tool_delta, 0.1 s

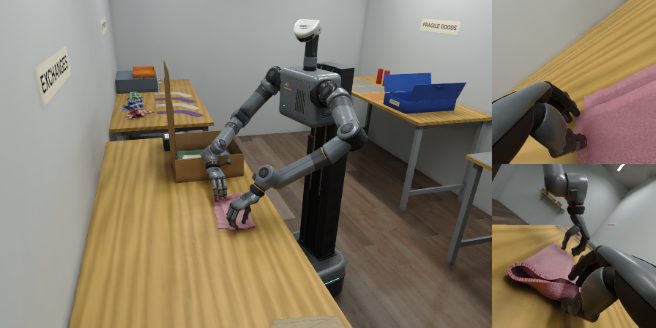R -99 822 1482, 12 89 -44, 23 -45 -86, 31, tips 17 23 124, 26 71 124, 6 70 124, -15 70 121. L -20 823 1272, -8 100 -4, 88 9 47, 31, tips 17 -23 124, 26 -71 125, 6 -70 125, -15 -70 121. Base. Camera 860, 1 41 91, 100 -1 0

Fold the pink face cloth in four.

R500499500501500500499t500500500i500500500m500501500r500500500 L500501499500500500499t500499500i500501500m500499500r500500501 B500500500
